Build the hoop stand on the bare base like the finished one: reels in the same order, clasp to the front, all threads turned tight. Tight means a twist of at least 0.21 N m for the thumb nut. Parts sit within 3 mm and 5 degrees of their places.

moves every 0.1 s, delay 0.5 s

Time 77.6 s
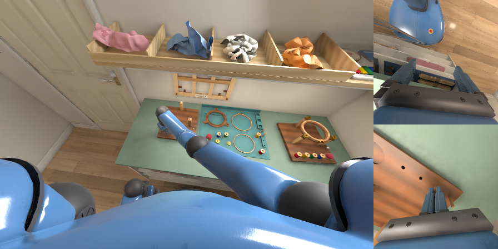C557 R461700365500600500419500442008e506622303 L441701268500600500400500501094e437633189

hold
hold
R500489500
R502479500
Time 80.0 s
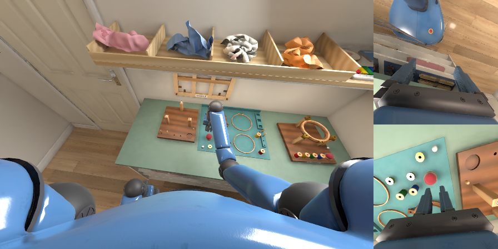C557 R536687362499600500404499527022e543646284 L441701268500600500400500501094e437633188

R553500499500518499500
R552500499500518500500
R552500499500518500500
R553500499500518499500
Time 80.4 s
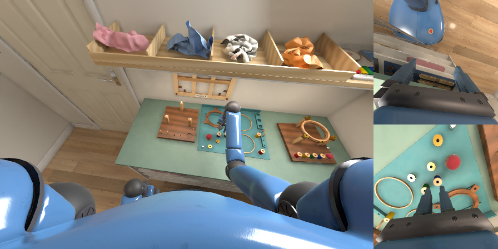C557 R560687361499600501415499552022e551647283 L441701268500600500400500501094e437633188

R553500499500518499500
R552501499500518500500
R552501499500518500500
R552500498500517499500
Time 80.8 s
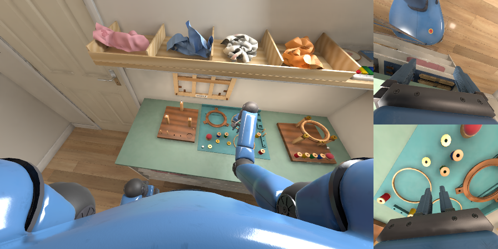C557 R583688360499600500432499573022e559645285 L441701268500600500400500501094e437633188

R551500499500517499500
R548502499500517499500
R542502499500514499500
R534503499500511500500
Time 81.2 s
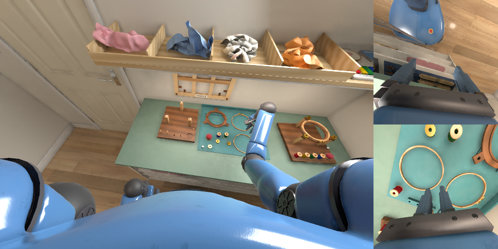C557 R607688359499600500455499589022e569641288 L441701268500600500400500501094e437633188

R522503499500507500500
R511503500500504499500
hold
R500500500
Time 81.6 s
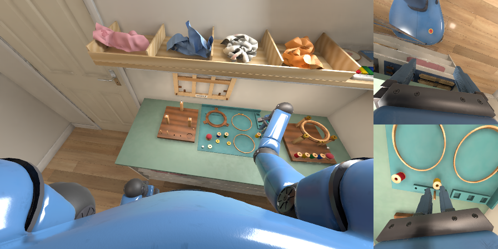C557 R629689358500600500480500598022e581634293 L441701268500600500400500501094e437633188

hold
hold
hold
R499508500
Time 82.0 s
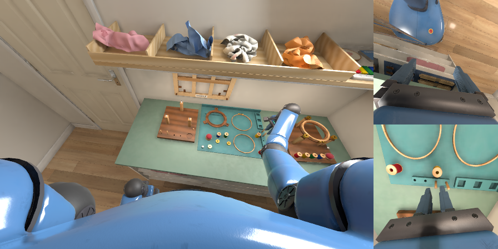C557 R637690358500600500489500599022e587629296 L441701268500600500400500501094e437633188

R499517500
R499519500
R500517500
R500514500
R500511500
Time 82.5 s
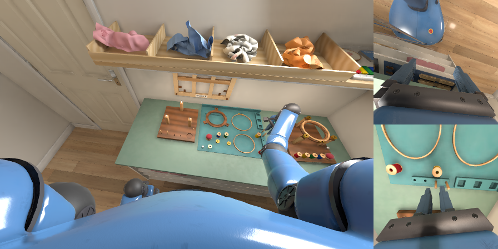C557 R637690358500600500489500599022e587629295 L441701268500600500400500501094e437633188

R500506500
hold
hold
R500499500500500501478
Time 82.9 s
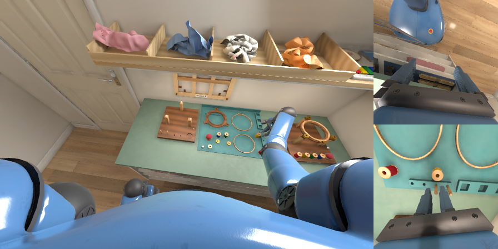C557 R637698358500600500489500599022e587629296 L441701268500600500400500501094e437633188

hold
hold
hold
hold
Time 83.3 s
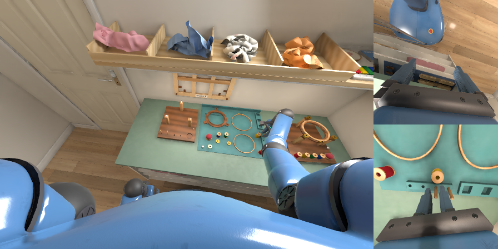C557 R637701358500600500489500599022e588628296 L441701268500600500400500501094e437633188

hold
hold
hold
R500490500
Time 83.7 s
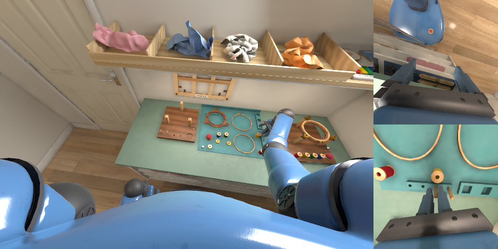C557 R637701358500600500489500599008e588628297 L441701268500600500400500501094e437633188

R498479500
R490470499500497500500
R480466500500492500500
R466471500500488500500
R456478500500484500500
R451485500499482500500
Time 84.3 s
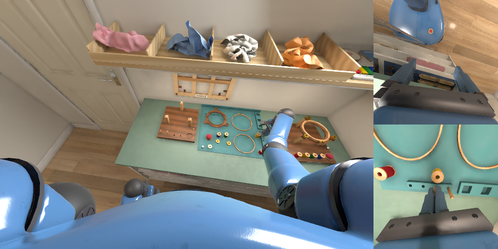C557 R637699358500600500489500599007e588628296 L441701268500600500400500501094e437633188

R450490501499482500500
R450495501500482501500
R450497500500482501500
R451497500502482499500
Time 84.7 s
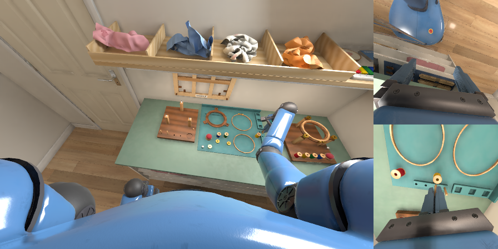C557 R628686358500600501478499598007e582634293 L441701268500600500400500501094e437633188

R452497502504482498500
R452498502504482499500
R452499501503483499500
R452500501502483500500
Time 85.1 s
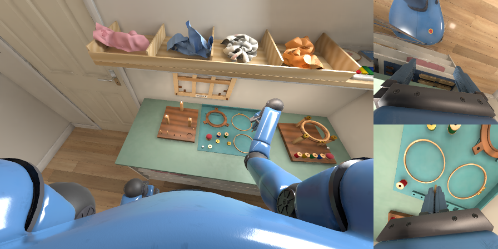C557 R607681359500600501453500588007e571640289 L441701268500600500400500501094e437633188

R451500501501482500500
R451500501501482500500
R451501501500482500500
R450502501500482500500
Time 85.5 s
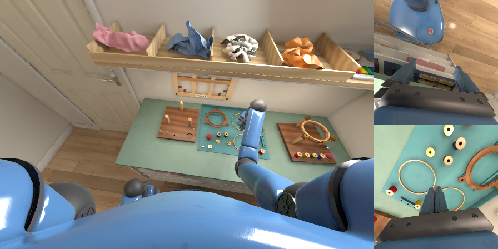C557 R585680360502600505430498572007e560645284 L441701268500600500400500501094e437633188

R450503500499482500500
R451503500498482500500
R451504500498482500500
R452505500497483500500
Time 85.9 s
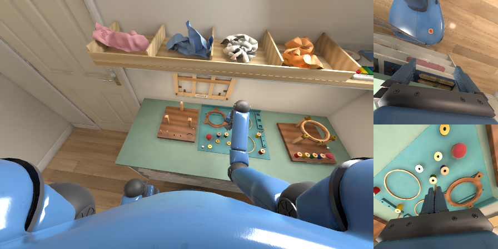C557 R564680360501600508414497551007e553648281 L441701268500600500400500501094e437633188

R452504500496483499500
R452505499496482499500
R452506500497482500500
R452507500498483500500
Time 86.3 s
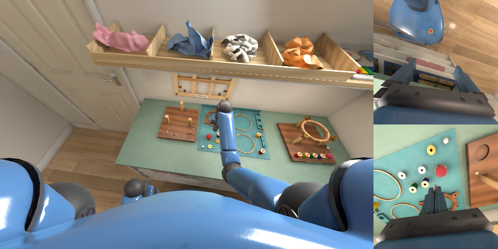C557 R542681361500600507403498525007e546648281 L441701268500600500400500501094e437633188

R451507500500482500500
R451507500500482501500
R451508501500482501500
R451509501500482500500
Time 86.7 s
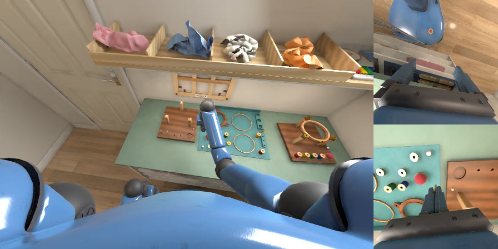C557 R520684361501600501400501498007e538645285 L441701268500600500400500501094e437633188

R453509501500483500500
R460508501501486501500
R469508500501489501500
R481506500500493501500
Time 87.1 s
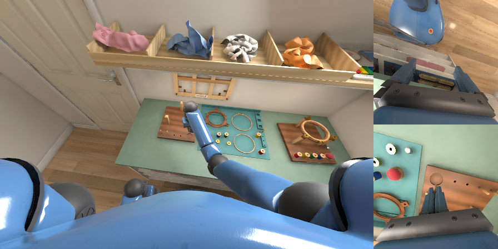C557 R499687361501600500404501471007e529642289 L441701268500600500400500501094e437633188

R491504500500496500500
R497502500
hold
hold
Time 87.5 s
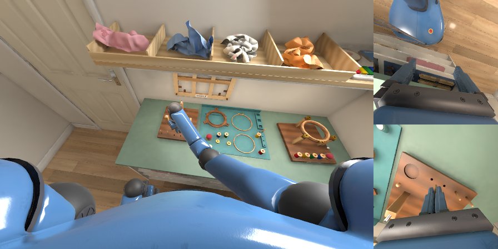C557 R478691362501600500415501448007e519636294 L441701268500600500400500501094e437633188

hold
hold
R500501500
R500503500
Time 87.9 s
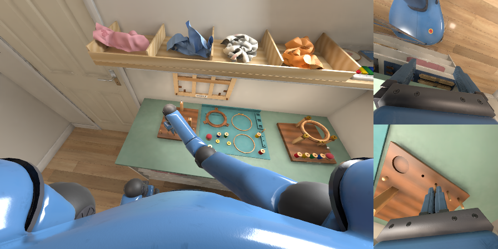C557 R473693362501600500419501441007e516633295 L441701268500600500400500501094e437633188

R500504500
R500505500
R500505500
R500505500
R500505500
R500505500
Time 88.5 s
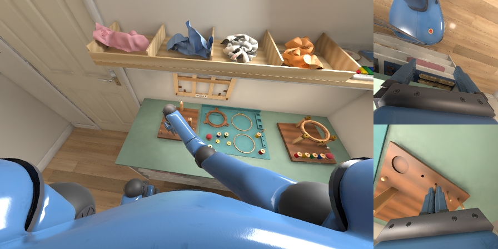C557 R473694362501600500419501442007e516633295 L441701268500600500400500501094e437633188

R500505500
R500505500
R500505500
R500505500
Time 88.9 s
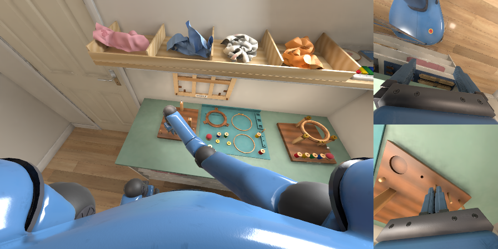C557 R473696362501600500419501442007e516633295 L441701268500600500400500501094e437633188

R500503500
hold
hold
hold
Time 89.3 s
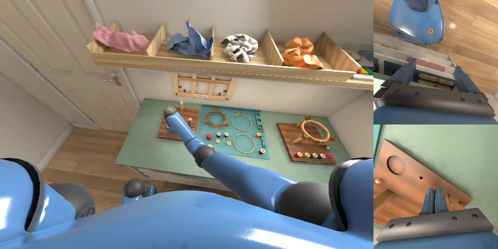C557 R473699362501600500419501442007e516633295 L441701268500600500400500501094e437633188

hold
hold
R500502500500500501515
hold
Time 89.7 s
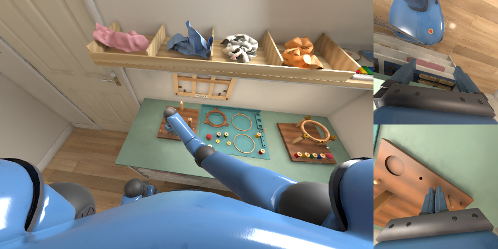C557 R473700362501600500419501442007e515633296 L441701268500600500400500501094e437633189

R500502500500500500500
hold
hold
hold
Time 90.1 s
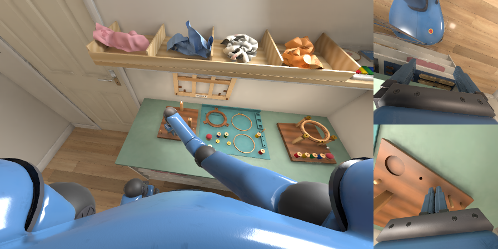C557 R473700362501600500419501442007e516633296 L441701268500600500400500501094e437633188

hold
hold
hold
R500498500
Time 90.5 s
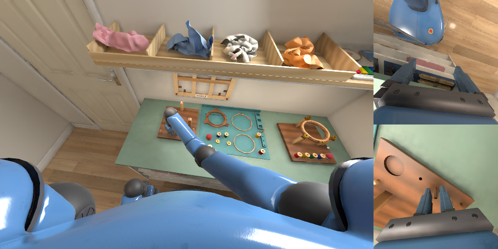C557 R473700362501600500419500442022e516633295 L441701267500600500400500501094e437633188

R500489500
R502480500
R510475500500502500500
R520474500500505500500
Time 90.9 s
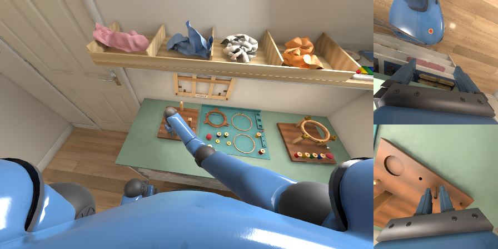C557 R473700362500600500419500442022e516633296 L441701268500600500400500501094e437633188

R535480501501508501500
R547488502501510501500
R553494503501512501500
R553498503501512500500
